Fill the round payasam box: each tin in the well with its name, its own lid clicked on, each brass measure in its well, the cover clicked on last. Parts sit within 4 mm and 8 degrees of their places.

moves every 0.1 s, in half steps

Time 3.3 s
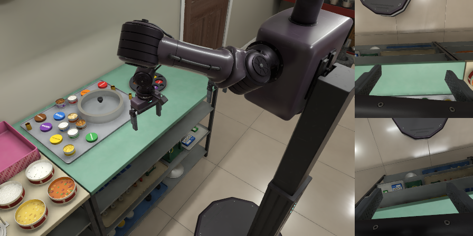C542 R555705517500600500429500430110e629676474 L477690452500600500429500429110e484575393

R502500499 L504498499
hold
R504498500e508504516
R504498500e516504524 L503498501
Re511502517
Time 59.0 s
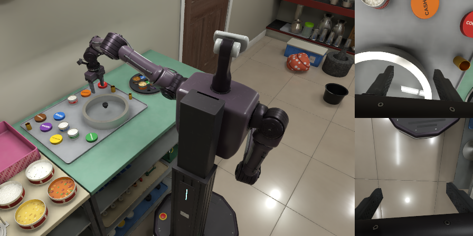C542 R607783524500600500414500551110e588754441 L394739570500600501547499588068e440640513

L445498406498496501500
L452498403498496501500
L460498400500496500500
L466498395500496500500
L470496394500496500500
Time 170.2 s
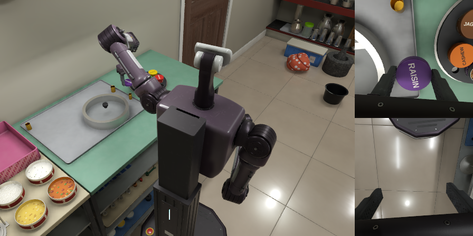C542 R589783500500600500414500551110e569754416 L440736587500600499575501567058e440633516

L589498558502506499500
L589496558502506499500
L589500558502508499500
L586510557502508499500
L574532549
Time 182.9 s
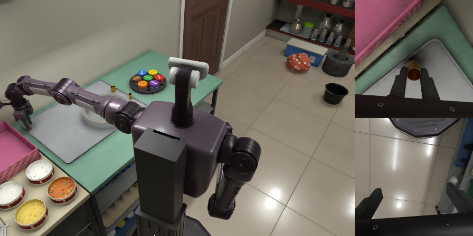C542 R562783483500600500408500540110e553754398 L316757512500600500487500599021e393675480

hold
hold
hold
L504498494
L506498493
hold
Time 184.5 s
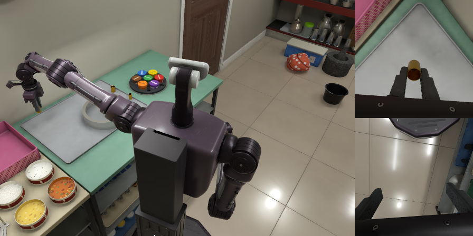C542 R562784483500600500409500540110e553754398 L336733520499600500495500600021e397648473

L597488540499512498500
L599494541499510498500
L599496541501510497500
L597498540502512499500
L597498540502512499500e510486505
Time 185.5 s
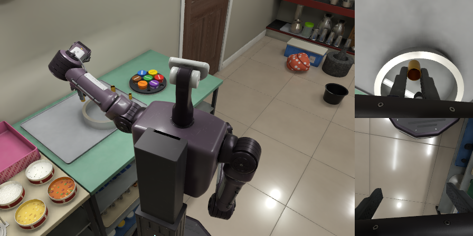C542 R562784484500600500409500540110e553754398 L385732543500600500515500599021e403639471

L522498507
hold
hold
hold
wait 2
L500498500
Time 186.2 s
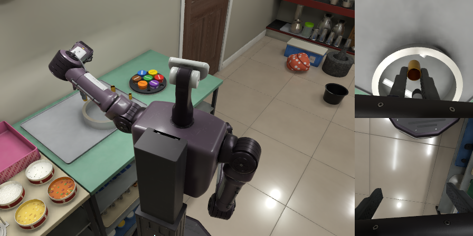C542 R562783483500600500408500540110e553754398 L386732543500600500516500599021e403639472

hold
hold
hold
hold
B505498498
B514494493
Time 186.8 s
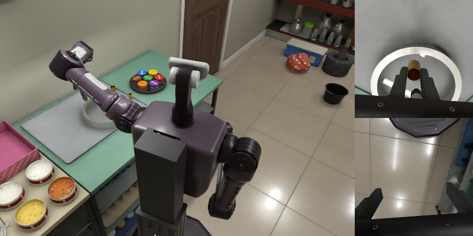C542 R563783484500600500409500541110e554754398 L387732545500600501516499599021e403639473

B524489488
B532484484
B540481481
B546478478
L499498498 B551476475
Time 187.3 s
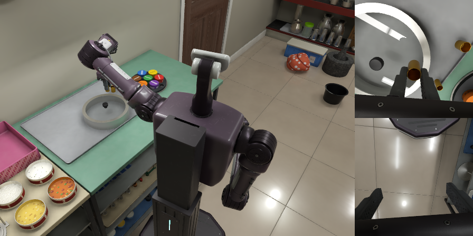C542 R587783495500600500412500547110e569754409 L416732568500600500523500597021e424639493

B554474473
B555473473
B554473473
B552474474
B550476476
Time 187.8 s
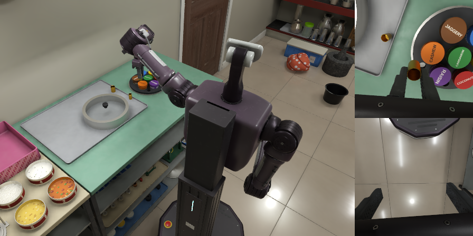C542 R621784507500600500417500556110e594754423 L459732598500600500533500594021e459639521

B545479478
B538482481
B530486485
B521490490
B512494494
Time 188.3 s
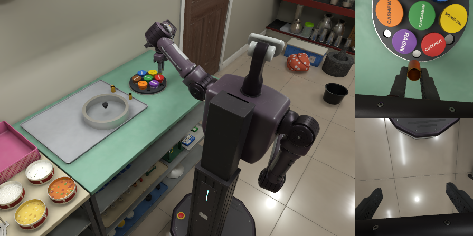C542 R642784512500600500421500561110e612754431 L485732612500600500539500592021e483639538

hold
hold
hold
hold
hold
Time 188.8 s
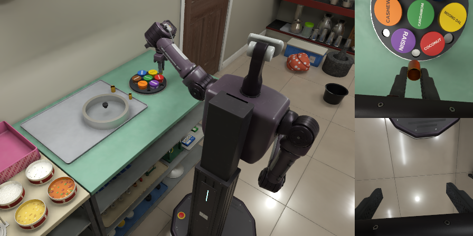C542 R641783512500600500421500561110e613754431 L485732612500600500539500592021e484639539

hold
hold
hold
hold
hold
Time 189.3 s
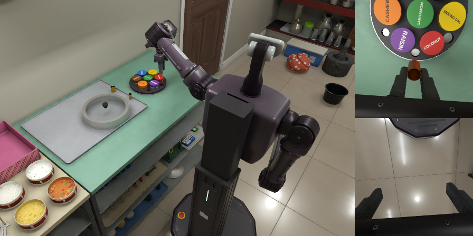C542 R642783512500600500421500561110e613754431 L485732613500600500539500592021e484639539

L503504501
L506514504
L505534502
L502552499
L499558496
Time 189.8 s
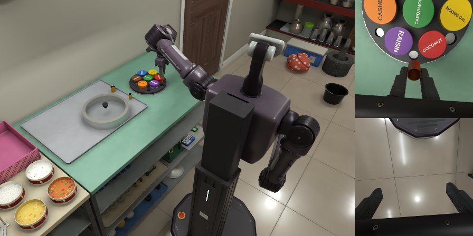C542 R642784512500600500421500561110e613754431 L486741614500600500539500592021e483643542

L499558496
L501558497
L501556497
L501542497
L500528496
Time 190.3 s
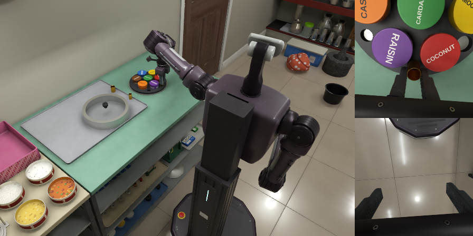C542 R642783512500600500421500561110e613754431 L486755614500600500539500592021e481651545

L500512496
hold
L501496497
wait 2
L501502497
L501506497500500500510
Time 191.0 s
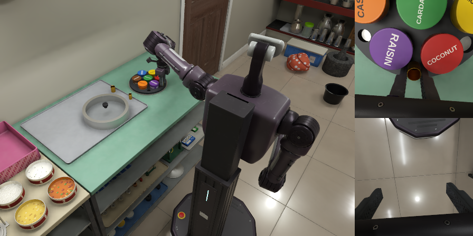C542 R642783512500600500421500561110e613754431 L486757614500600500539500592021e481652546

L499504498500500500505
hold
hold
hold
hold
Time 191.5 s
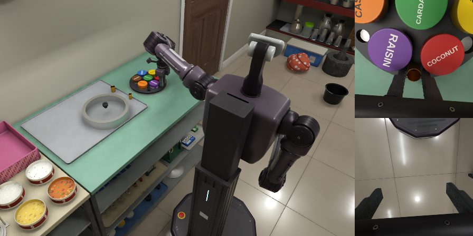C542 R642784512500600500421500561110e613754431 L486758614500600500539500592026e481653546

L500496496
hold
hold
hold
L501476497
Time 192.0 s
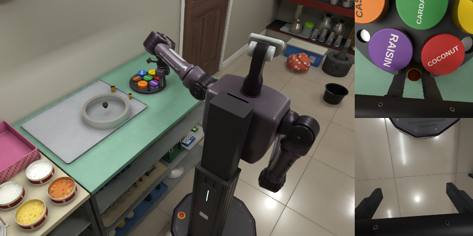C542 R642783512500600500421500561110e613754431 L486758614500600500539500592026e481653546

L499450496
L492426490500504500500
L480418480500510500508
L457436465500520500500
L433462448500528500500
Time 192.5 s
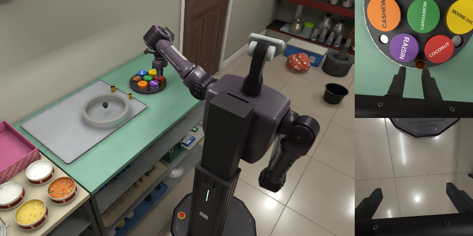C542 R642784512500600500421500561110e613754431 L481741610500600500546500589030e482642538

L422484442500532500500
L421494438500534500500
L421498438500536500500
L419498439500536500500
L419498439500534500500
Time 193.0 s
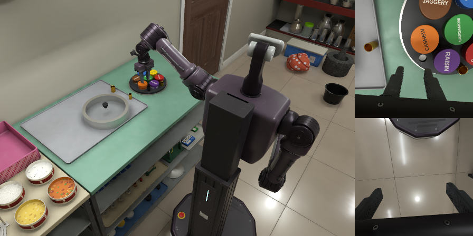C542 R642783512500600500421500561110e613754432 L458739593500600500573500569034e480635526

L421500440500534500500
L427510442500532500500
L434520450501528502500
L457528467501518502500
L481530484500508500500
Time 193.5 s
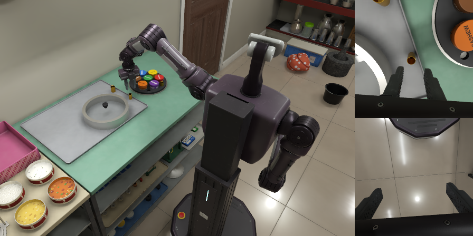C542 R642783512500600500421500561110e613754432 L441742580500600500588500548034e479634522

L495518493500504500500
hold
hold
hold
L501520497
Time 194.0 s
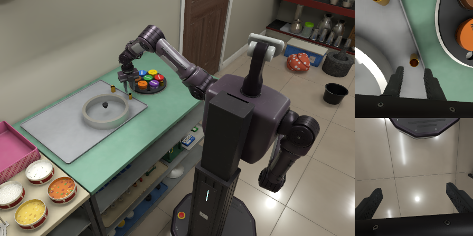C542 R642783512500600500421500561110e613754432 L440746579500600500589500545034e478635523

L499540498
L500548500
L501544497500500500476
L501526497
L499508496
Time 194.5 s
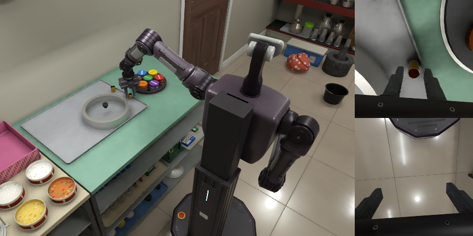C542 R642783512500600500421500561110e613754432 L440757580501600500589500545034e475641526

hold
L501498497
hold
hold
hold
hold
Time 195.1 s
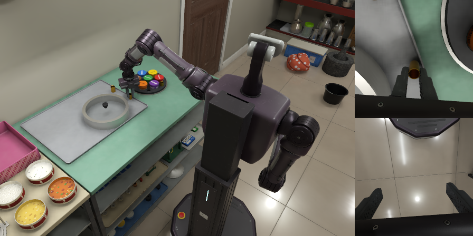C542 R642783512500600500421500561110e613754432 L440757580500600500589500545018e475641526

L501480497
L504458499
L510436505500504500500
L522426513500508500500
L542436525500516500500
